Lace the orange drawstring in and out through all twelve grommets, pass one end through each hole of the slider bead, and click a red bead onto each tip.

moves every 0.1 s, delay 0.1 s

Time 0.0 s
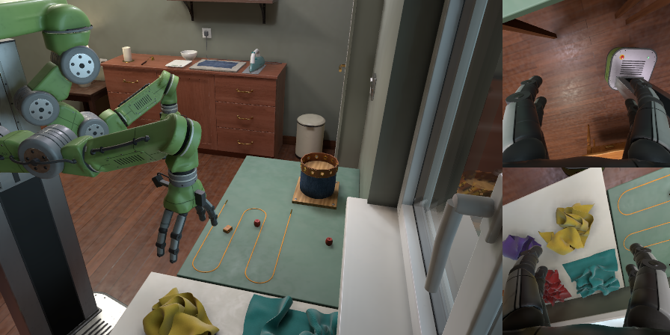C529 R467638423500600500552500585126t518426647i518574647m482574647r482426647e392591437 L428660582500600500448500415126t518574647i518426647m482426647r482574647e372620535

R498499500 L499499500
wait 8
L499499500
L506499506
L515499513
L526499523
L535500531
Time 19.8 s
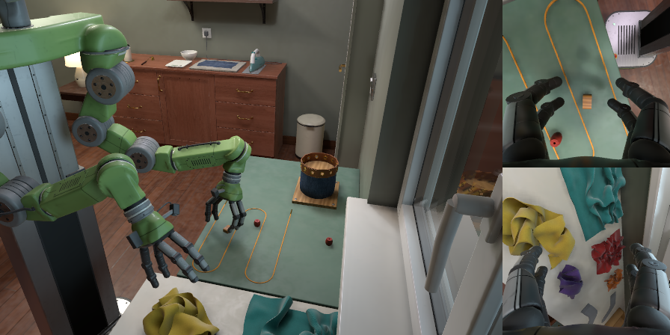C529 R463649404548582469569443456126t518426647i518574647m482574647r482426647e363625439 L480693506481595475419500559075t518550646i518459644m482459644r482541644e415638526

Lt500491495i500511489m500511489r500489489
L499499500t500491492i500510494m500510494r500490494
Lt500490488i500503498m500503498r500497498
Lt500489489i500505500m500505500r500495500
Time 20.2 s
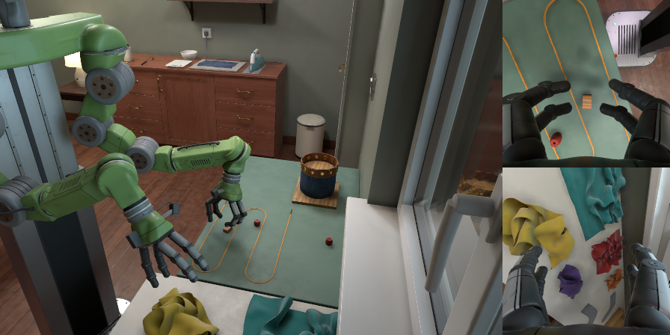C529 R463649404548582469569443456126t518426647i518574647m482574647r482426647e362625440 L480693506482595475419500559050t518538640i518472631m482472631r482527631e414639526

Lt500491493
Lt500492497
Lt500502502i500504499m500504499r500496499
L499500500t500497500i500501500m500501500r500499500
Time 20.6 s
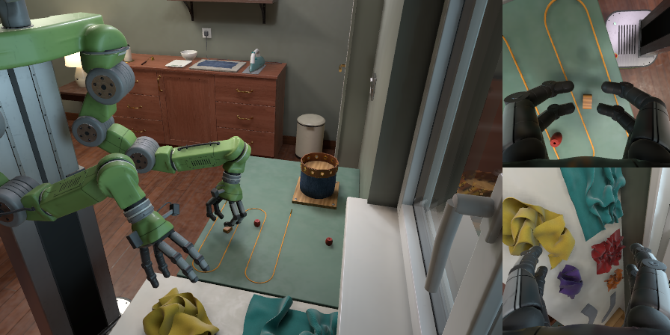C529 R463649404548582469569443456126t518426647i518574647m482574647r482426647e363625439 L480693506482595475419500559034t518526631i518476631m482476631r482524631e414639526

L499506501t500496497i500506497m500506497r500494497
L499512503t500489494i500513494m500513494r500487494
L500516504500500499500t500499499i500501500m500501500r500499500
L500517504t500501502i500494503m500494503r500506503
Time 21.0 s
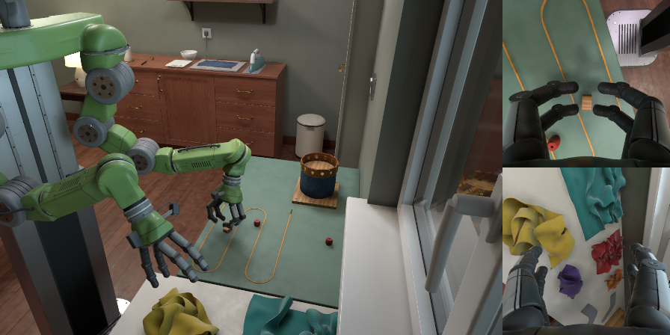C529 R463649404548582469569443456126t518426647i518574647m482574647r482426647e362625440 L480696507481595475419500559020t518521628i518485627m482485627r482515627e414640526

L499515503
L499512501
L499511500
L499509500
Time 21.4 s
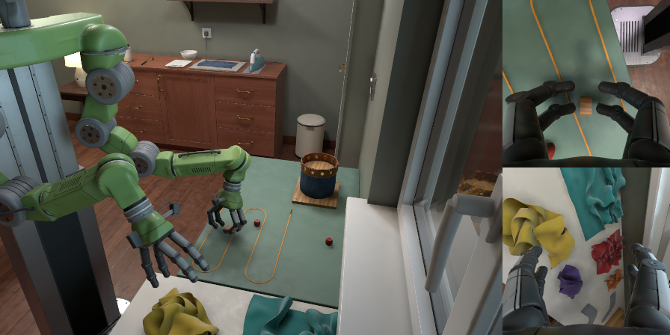C529 R463649404548582469569443456126t518426647i518574647m482574647r482426647e362625440 L480702508482595475419500559030t518523631i518477631m482477631r482523631e414643526

L499506500
hold
hold
hold
Lt500493500i500505500m500505500r500495500
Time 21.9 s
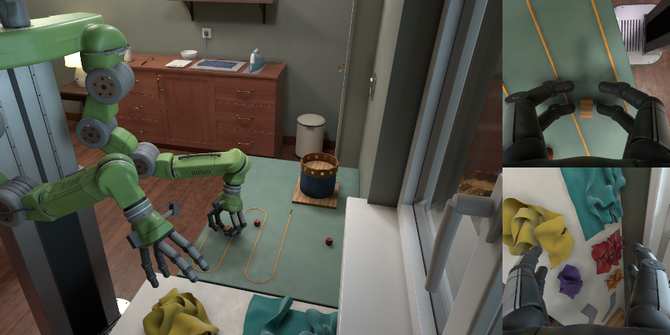C529 R463649404548582469569443456126t518426647i518574647m482574647r482426647e362625440 L480705508482595475419501559031t518523631i518476631m482477631r482524631e414644526

hold
Lt500494500i500505500m500505500r500495500
Li500505500m500505500r500495500
Li500505500m500505500r500495500
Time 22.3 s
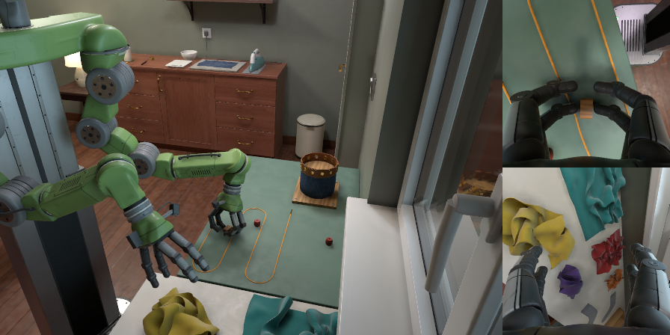C529 R463649404548582469569443456126t518426647i518574647m482574647r482426647e362625440 L480705507482595475419501559019t518516631i518481631m482481631r482519631e414644526

Lt500498500i500505500m500505500r500495500
Lt500497500i500505500m500505500r500494500
Lt500497500i500505500m500499500r500500499
Lt500496500i500505500m500499500r500500499
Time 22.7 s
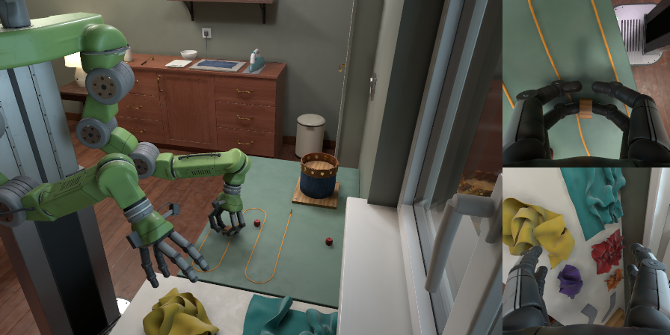C529 R463649404548582469569443456126t518426647i518574647m482574647r482426647e362625440 L480705508482595475419501559011t518514631i518487631m482484631r482515632e414644526

Lt500496500i500505500
Lt500496500i500505500
Lt500496500i500506500
Lt500496500i500506500
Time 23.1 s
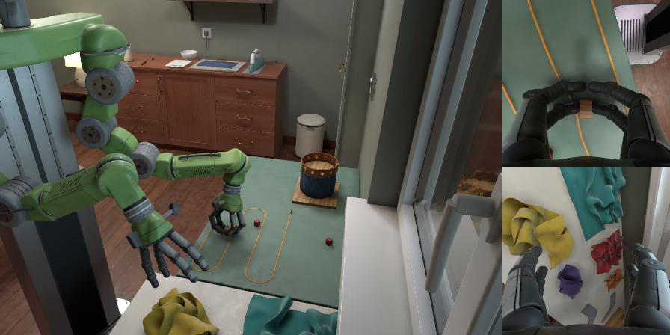C529 R463649404548582469569443456126t518426647i518574647m482574647r482426647e363625439 L480705508482595475419501559000t518509631i518493631m482484631r482516631e414644526

Lt500496500i500506500
Lt500496499i500505499
Lt500495499
Lt500495499
Lt500494499
Lt500494498
Lt500497497i500507496m500503499r500496499
Lt500495495i500511493m500507497r500493497
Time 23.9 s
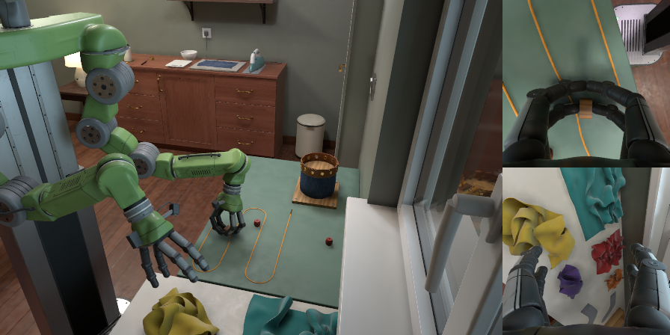C529 R463649404548582469569443456126t518426647i518574647m482574647r482426647e363625439 L480705508482595475419501559000t518505633i518494634m482484631r482516631e414644526

Lt500493494i500514491m500510496r500490495
hold
hold
L499492500
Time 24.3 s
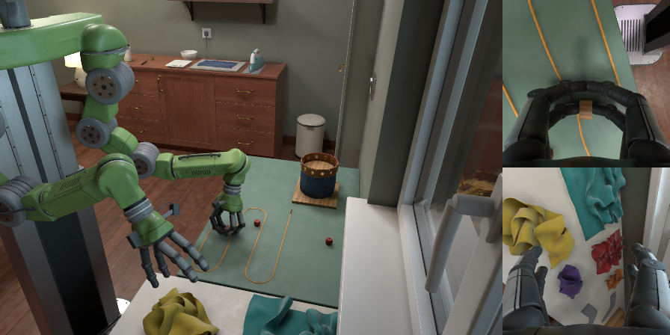C529 R463649404548582469569443456126t518426647i518574647m482574647r482426647e363625439 L480705507482595475419500559000t518506632i518495633m482485630r482514630e414644526

L499484501
L503478506501496500500
L507478512503490500500
L514485523505480500500
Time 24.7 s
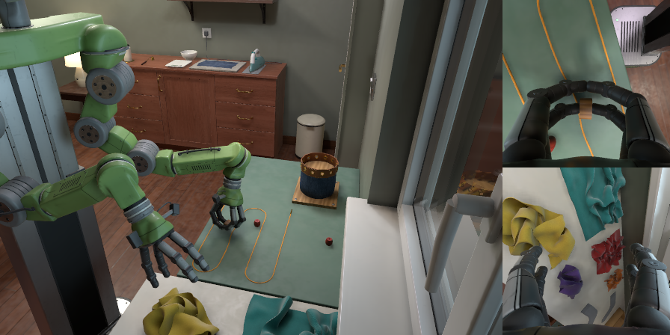C529 R463649404548582469569443456126t518426647i518574647m482574647r482426647e362625440 L481699509483595475417500556000t518506632i518495633m482485630r482514630e414642526

L519494533506472500500t500494496i500510494m500506497r500494497
L523499539506467500500t500497497i500507496m500503499r500497499
L524499540506465499500t500498497i500506496
L524499540506465498500
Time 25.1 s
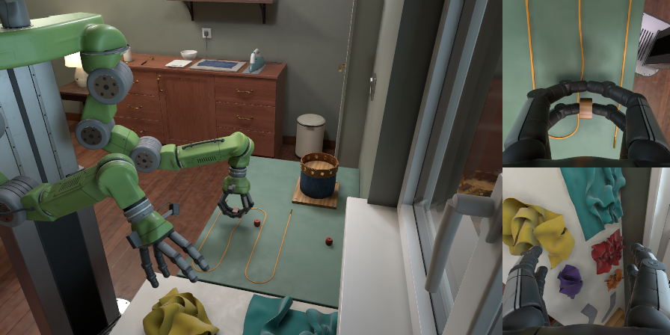C529 R463649404548582469569443456126t518426647i518574647m482574647r482426647e362625439 L490696522492597478402497519000t518507632i518495633m482485631r482515631e417639528

Re500500501 L524499540505465497500i500505496r500496498e510503508
L524499540503465497500e511503509
L524499540502465497500t500497498e511501510
L524499539501465497500t500498498i500504497e511499510
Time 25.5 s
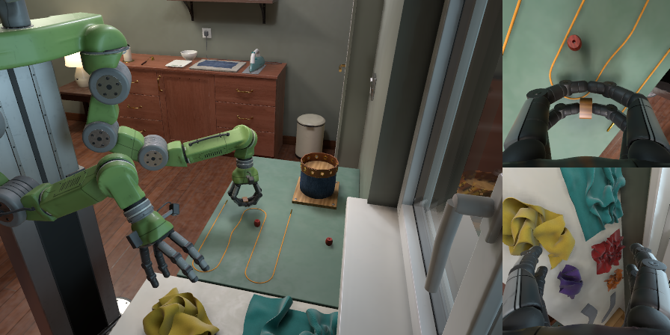C529 R463649404548582469569443456126t518426647i518574647m482574647r482426647e362625439 L500696539505598482405499469000t518507631i518495632m482485631r482515631e422640532

Re501500500 L524499539501465496500e512500511
L524499540499465495500
L524499540498465495500
L523499539497465495500
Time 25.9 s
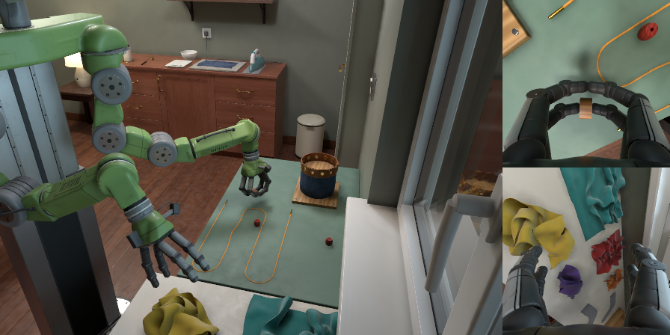C529 R463649404548582469569443456126t518426647i518574647m482574647r482426647e363625439 L509696553515598486426502432000t518508631i518495631m482485631r482515631e427639537

L523499537497467494500t500498498
L519502532497472495500i500503497
L515505525497478496500
L508512514498487497500t500499499i500503498
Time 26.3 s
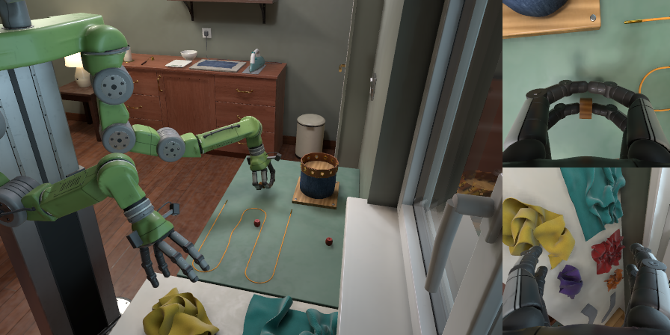C529 R463649404548582469569443456126t518426647i518574647m482574647r482426647e363625439 L520697570527596491467500405000t518508630i518495631m482485631r482515631e432637542

L503518505
L499518500501499499500i500503498
L499512499
L499507499
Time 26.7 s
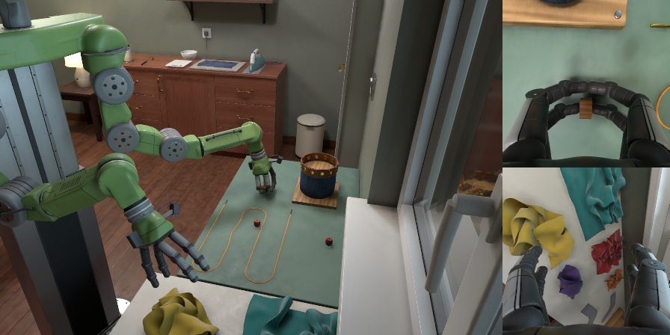C529 R463649404548582469569443456126t518426647i518574647m482574647r482426647e363625439 L522703573529595492475499403000t518508630i518495630m482485631r482515631e434639544

hold
hold
hold
Lt500501499i500500499m500502498r500497498
Lt500509500i500490500m500498499r500502499
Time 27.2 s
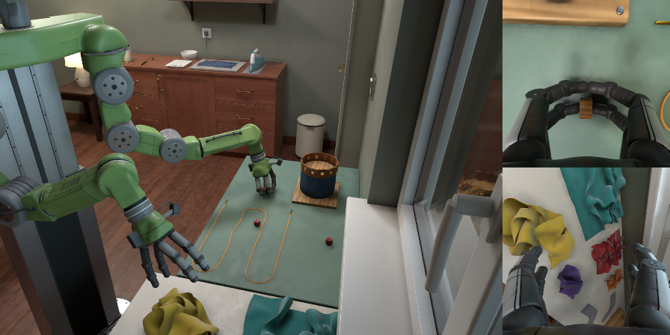C529 R463649404548582469569443456126t518426647i518574647m482574647r482426647e363625439 L522705573530595492475500403000t518508630i518495630m482485631r482515631e434639544

Lt500517502i500480501m500494500r500507500
Lt500517501i500479501m500493500r500508500
Lt500510500i500486500m500494500r500507500
Lt500503499i500494500
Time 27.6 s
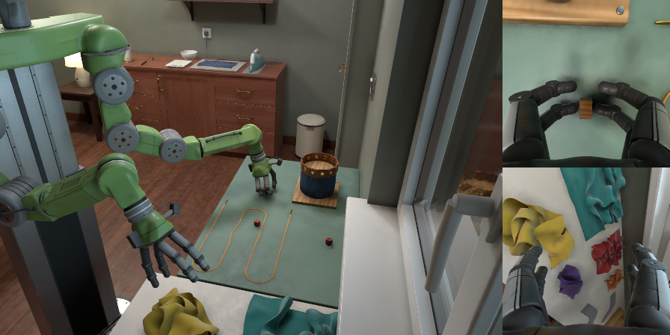C529 R463649404548582469569443456126t518426647i518574647m482574647r482426647e363625439 L522705573530595492475500403032t518525631i518477631m482479630r482521630e434639544

Lt500499500i500499500
Li500501500
hold
Lt500499500
Li500501500
Lt500499500
Li500501500
Lt500499500i500501500
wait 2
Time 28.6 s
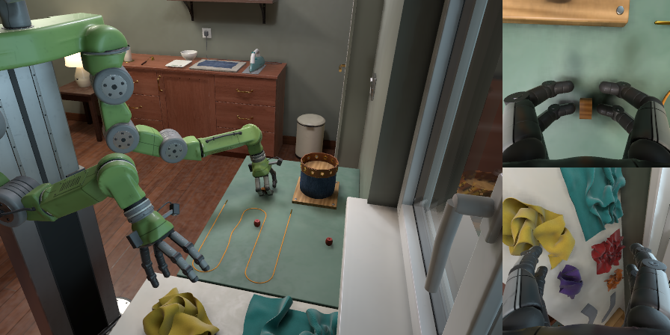C529 R463649404548582469569443456126t518426647i518574647m482574647r482426647e363625439 L522705573530595492475500403032t518524631i518476631m482477630r482524630e434639544

hold
L499498499
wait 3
L499490500t500502500i500498500m500497500r500502500
L499480500
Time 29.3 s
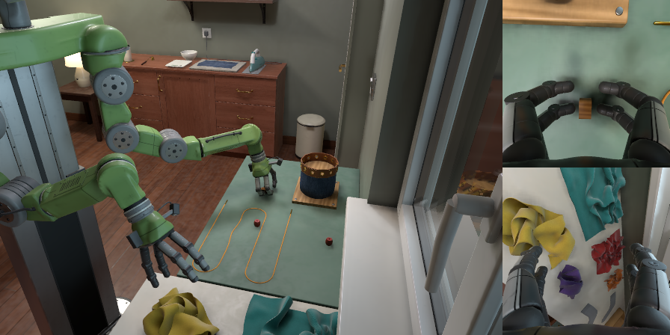C529 R463649404548582469569443456126t518426647i518574647m482574647r482426647e363625439 L522705572530595492475500403032t518524631i518476631m482477630r482524630e434639543

L499470498
L497468492500500501500
L495476474501500504500
L493488455502500507500
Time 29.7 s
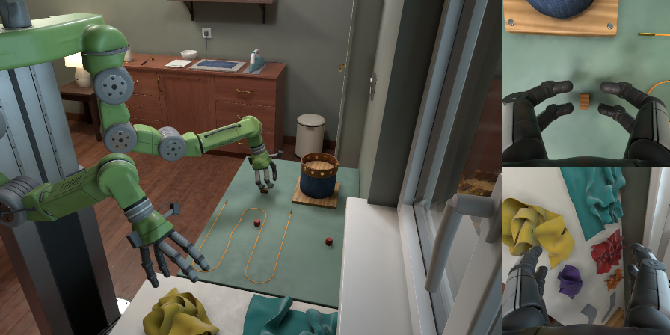C529 R463649404548582469569443456126t518426647i518574647m482574647r482426647e363625439 L522696572530595493475500403035t518526631i518474631m482474630r482526630e433637543

L492495443502500510500
L491497441502500510500
L491498441502500510500
L490498441502500510500e504495481
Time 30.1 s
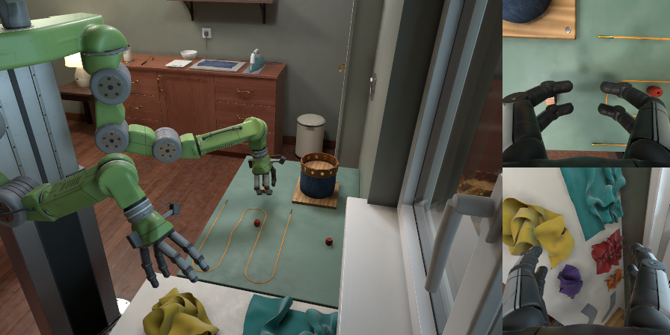C529 R463649404548582469569443456126t518426647i518574647m482574647r482426647e363625439 L518691551519598496475501403035t518526631i518474631m482474630r482526630e432634535

L491497441501500509500e507495481
L491498443501500509500e509495482
L492502451501501508500e510494484
L494506462501501506500
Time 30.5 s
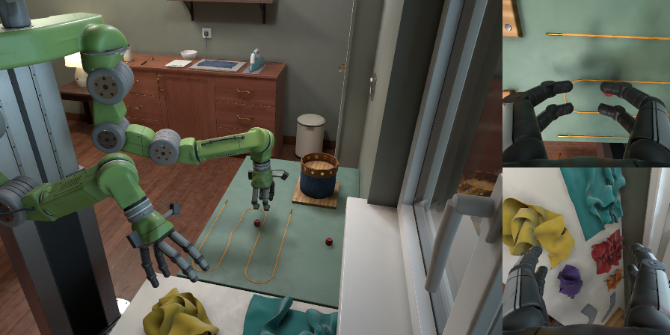C529 R463649404548582469569443456126t518426647i518574647m482574647r482426647e363625440 L515691530508600499476500403035t518526631i518474631m482474630r482526630e434633527

L496511478
L497514492
L499510499
L499504500
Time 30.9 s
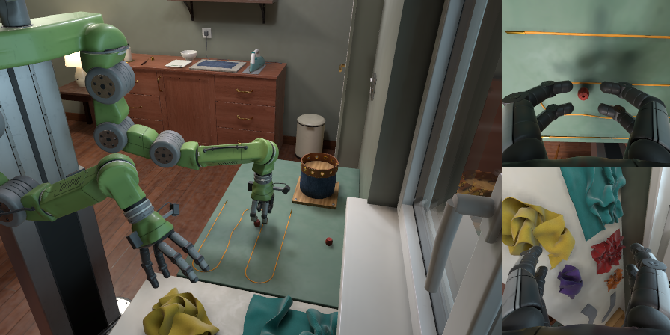C529 R463649404548582469569443456126t518426647i518574647m482574647r482426647e362625440 L513695517500600500475500403035t518526631i518474631m482474630r482526630e436632524

L499500500500500500500
hold
hold
hold
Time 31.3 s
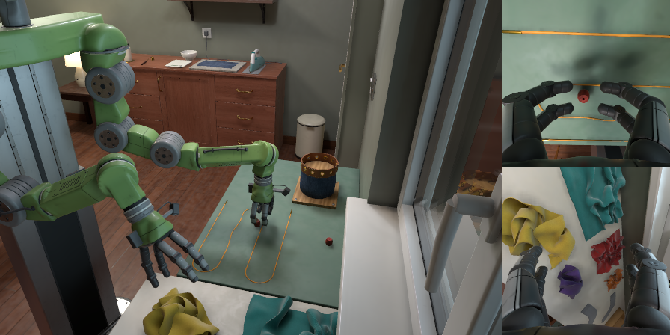C529 R463649404548582469569443456126t518426647i518574647m482574647r482426647e362625440 L513697517500600500475500403035t518526631i518474631m482474630r482526630e436633524

hold
L499507502
L498514504
L498516504
L499514502
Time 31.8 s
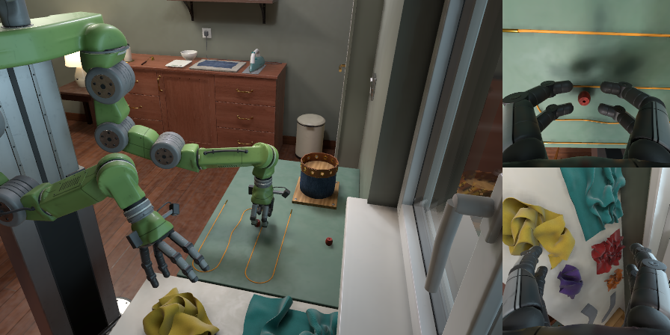C529 R463649404548582469569443456126t518426647i518574647m482574647r482426647e362625440 L513699517500600500475500403035t518526631i518474631m482474630r482526630e436634524

L499513500
L499511500500500500500
L499506500
L499501500
